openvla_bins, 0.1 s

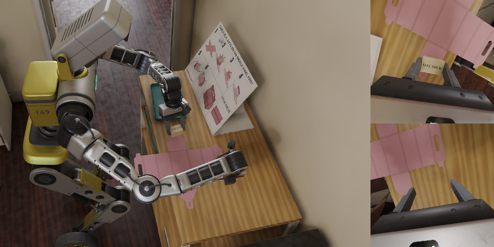R 134 194 1457, -13 35 93, 98 -10 17, 88. L -38 24 1616, 6 83 56, -91 28 -32, 51. Base. Camera 1316, 6 -65 -76

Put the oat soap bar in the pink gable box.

128 128 128 128 128 128 204 133 143 117 127 133 133 88 128 128 128
